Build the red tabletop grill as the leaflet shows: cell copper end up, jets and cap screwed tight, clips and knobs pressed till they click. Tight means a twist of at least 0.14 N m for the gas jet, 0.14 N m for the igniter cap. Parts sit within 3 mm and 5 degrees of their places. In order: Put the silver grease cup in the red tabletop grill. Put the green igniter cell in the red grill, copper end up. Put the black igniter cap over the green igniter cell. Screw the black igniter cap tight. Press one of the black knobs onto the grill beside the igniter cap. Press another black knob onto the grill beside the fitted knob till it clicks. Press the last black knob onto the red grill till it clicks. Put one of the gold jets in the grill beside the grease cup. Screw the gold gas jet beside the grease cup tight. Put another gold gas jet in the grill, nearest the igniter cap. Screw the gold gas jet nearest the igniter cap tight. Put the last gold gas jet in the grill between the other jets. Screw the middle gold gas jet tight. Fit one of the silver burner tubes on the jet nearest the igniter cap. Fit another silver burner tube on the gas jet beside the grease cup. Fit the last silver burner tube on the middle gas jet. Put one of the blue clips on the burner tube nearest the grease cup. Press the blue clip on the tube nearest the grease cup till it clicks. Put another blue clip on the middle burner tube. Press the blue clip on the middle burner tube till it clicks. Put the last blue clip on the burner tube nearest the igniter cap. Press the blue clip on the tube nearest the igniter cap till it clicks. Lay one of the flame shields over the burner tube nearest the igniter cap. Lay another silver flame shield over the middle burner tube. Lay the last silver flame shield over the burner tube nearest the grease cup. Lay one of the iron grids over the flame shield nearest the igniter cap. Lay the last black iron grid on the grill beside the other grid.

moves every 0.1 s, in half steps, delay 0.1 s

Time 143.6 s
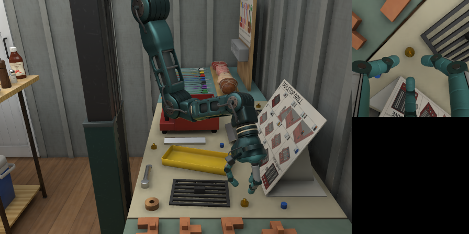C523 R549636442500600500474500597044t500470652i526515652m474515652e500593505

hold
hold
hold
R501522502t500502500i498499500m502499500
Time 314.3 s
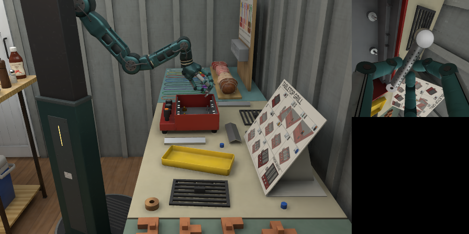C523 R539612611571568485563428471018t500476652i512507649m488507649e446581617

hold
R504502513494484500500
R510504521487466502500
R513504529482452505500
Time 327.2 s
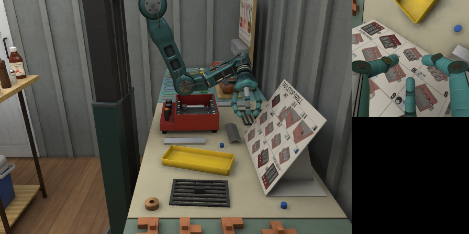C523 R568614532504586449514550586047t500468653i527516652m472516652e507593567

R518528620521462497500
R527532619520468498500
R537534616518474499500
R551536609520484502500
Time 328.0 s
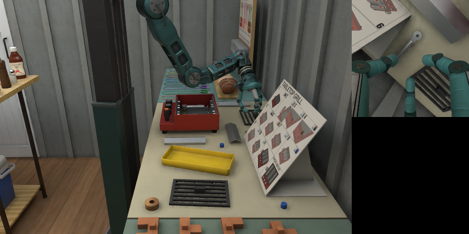C523 R590630577512597479488523597049t500467653i528516652m472516652e520586581

R579534483521518511500
R557524463521522511500
R534518456521524511500
R510520466514518508500
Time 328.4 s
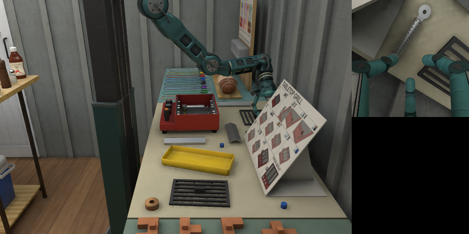C523 R601636573503599490499510599049t500467653i528516652m472516652e534575580

R495522480507508503500
R493516492502502499500
hold
R500500500
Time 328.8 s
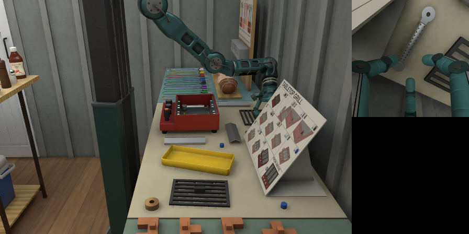C523 R601640570500600495505505600049t500467653i528516652m472516652e538572577

hold
R499502498
R496508498501500502500
R492516495
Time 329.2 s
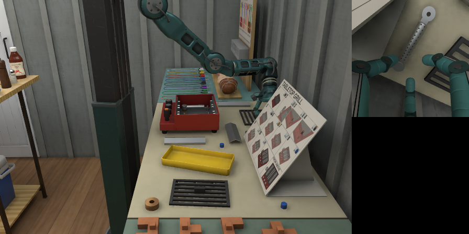C523 R601640569500600495505505600049t500467653i528516652m472516652e538573577

R490526494
R486534492
R486532492
R489528493
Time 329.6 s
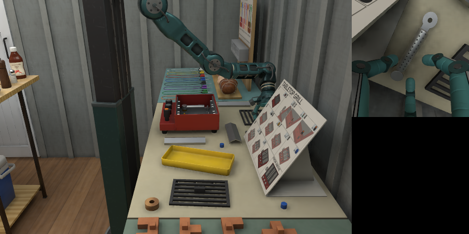C523 R598646568499600495505505600049t500467653i528516652m472516652e537574576

R493524497
R496518500
R500510500
hold
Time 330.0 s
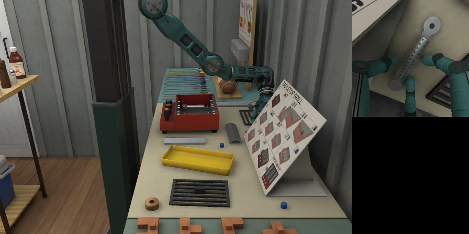C523 R597650568499600495505505600048t500467653i528516652m472516652e536574576

hold
Rt500504500i498499501m502499501
Rt500509500i493496501m506496501
Rt500513500i490494500m510494500
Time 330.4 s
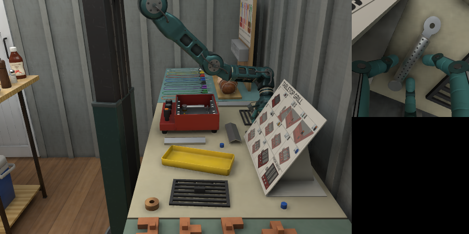C523 R597650568500600495505505600046t500469653i528516653m473516652e537574576

Rt500502499i497498499m503499499
Rt500505498i493496497m507496497
Rt500507496i491495495m510494495
R500498500t500512496i486492494m514492494
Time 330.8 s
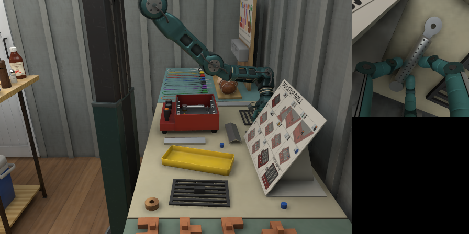C523 R597650567499600495505505600027t500478652i519511651m481511651e537574576

R504480502t500511496
R510460508
R518442519503502498500i494496497m507496497
R519436533508504498500
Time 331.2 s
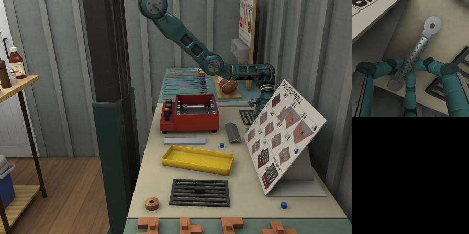C523 R599645569500600495505505600019t500477652i513507649m487507649e537574576

R511440554523512491500
R499450568536522483500
R497468565543530479500
R501484553545534478500
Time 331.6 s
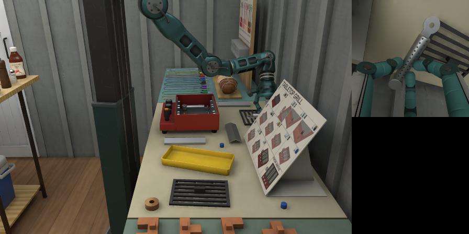C523 R601633582512598517518481597019t500477652i513507649m487507649e533578576

R505494544543540479500
R506496538540544481500
R510494536537548485500
R510492536534550487500
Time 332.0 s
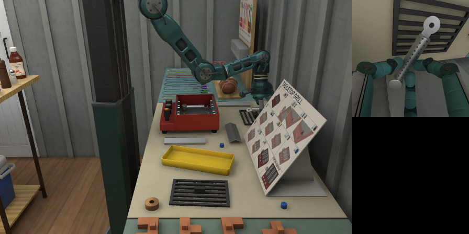C523 R603632591531588535538455581019t500477652i513507649m487507649e528582573

R510488536532552490500
R510482536531554493500
R513476534530554496500
R512472532528554497500
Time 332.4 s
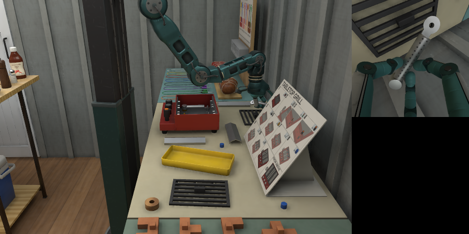C523 R605628598551577538560436549018t500477652i513507649m487507649e523585573

R511466531528554500500
R509462530528554500500
R507460528526552501500
R505460525525548503500
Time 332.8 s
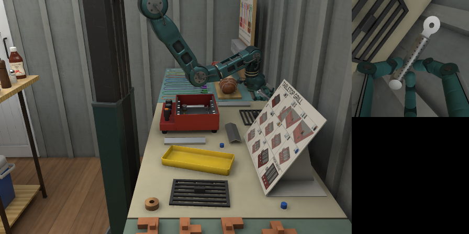C523 R608621605565570529571430509018t500477652i513507649m487507649e521586574

R504462519521540504500
R503468512516532504500
R501482509511520503500
R500492504
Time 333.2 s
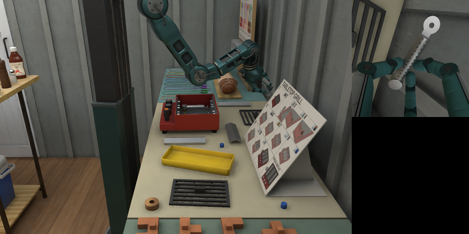C523 R609614608570568520571433479018t500477652i513507649m487507649e522585576

hold
hold
B497500500
B487500498
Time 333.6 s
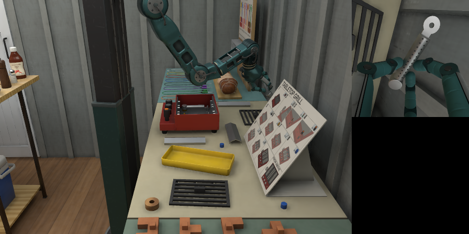C523 R609613608570568520571433478018t500477652i513507649m487507649e522585576

B472500496
B459500493
B448501491
B440501489
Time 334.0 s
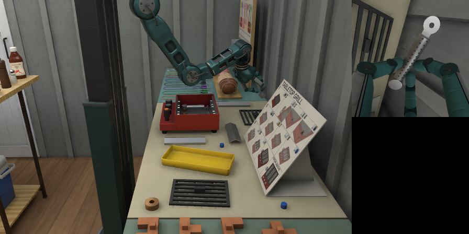C523 R598614610570568519571433478018t500477652i513507649m487507649e512585578

B437501490
B438501491
B443501492
B451500494
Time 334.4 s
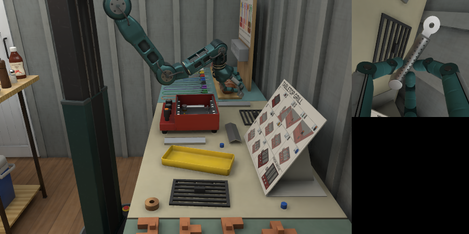C523 R573613611571568517570433476018t500477652i513507649m487507649e487585582

B462500496
B476500497
B490500498
hold
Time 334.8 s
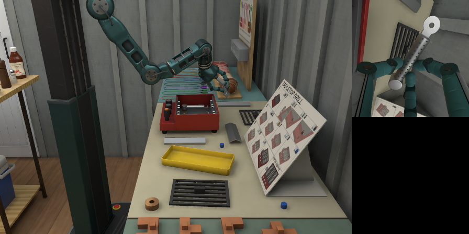C523 R558613613572568516569432475018t500477652i513507649m487507649e470586585

hold
hold
hold
hold
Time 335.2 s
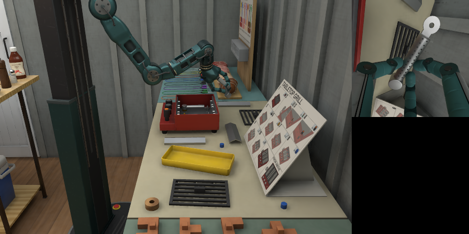C523 R561614612571568516570433475018t500477652i513507649m487507649e471585585

hold
hold
hold
hold
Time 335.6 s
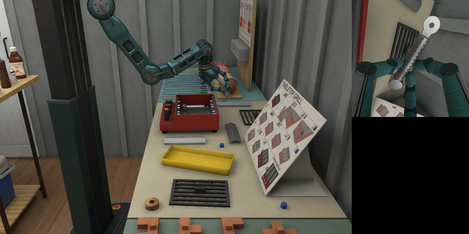C523 R560613612571568516570433475018t500477652i513507649m487507649e471585585

R498498501501502502500
R495496503506514506500
R494496506512528511500
R496494508518540517500
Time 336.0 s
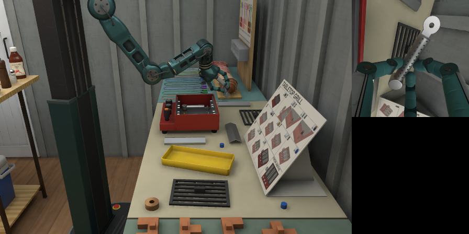C523 R559613613570570513570436468018t500477652i513507649m487507649e471585585

R493490507522546522500
R484488506524550525500
R478488503524552525500
R467490498525552527500
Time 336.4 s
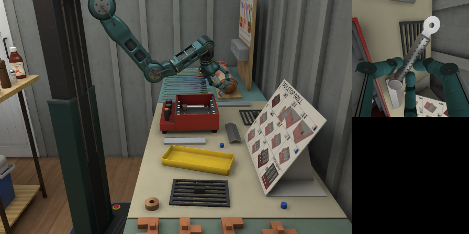C523 R556611614560580501560456433018t500477652i513507649m487507649e474583587

R458494492524550529500
R447500485524550529500
R439502481524550529500
R428506476526550531500
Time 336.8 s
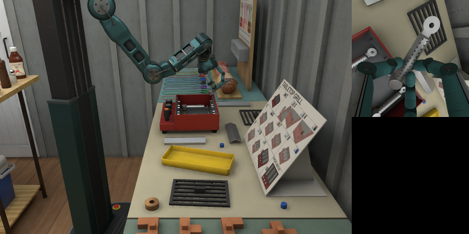C523 R545611611541591498537481409018t500477652i513507649m487507649e471586584

R421506471527548533500
R413516464523546535500
R410530459519542535500
R422548459511530538500
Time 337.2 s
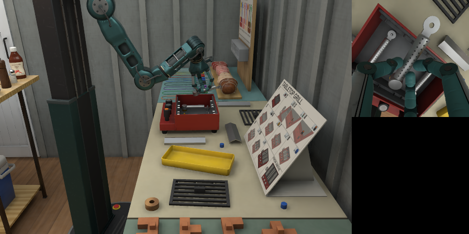C523 R529614605521598503510501401018t500477652i513507649m487507649e464590580

R441560462504518538500
R468566478501508526500
R490568492
R499558498
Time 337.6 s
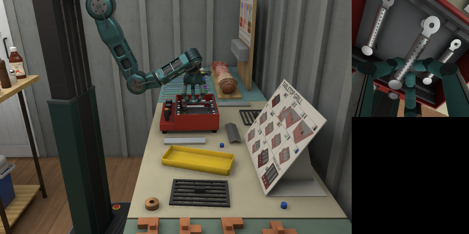C523 R518628599500600506497506400018t500477652i513507649m487507649e455593576

R500542500
R500522500
hold
hold
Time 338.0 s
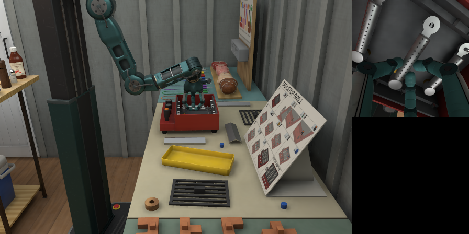C523 R518634599500600505498505400018t500477652i513507649m487507649e454594576

hold
R501502502490502507500
R503506505482504509500
R503512505486502507500
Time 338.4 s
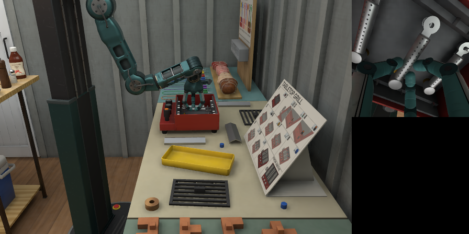C523 R519635599497600499496499400018t500477652i513507649m487507649e456593577

R501518502
R500520500
R499518498
R500522500
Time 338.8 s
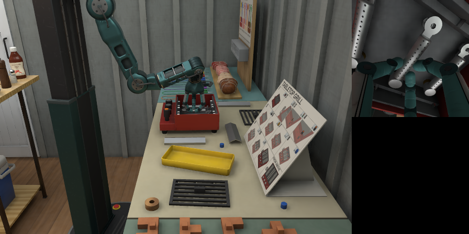C523 R519637600496600497496496400018t500477652i512507648m488507649e457593578

R500524500
hold
hold
R506512501
R508512502
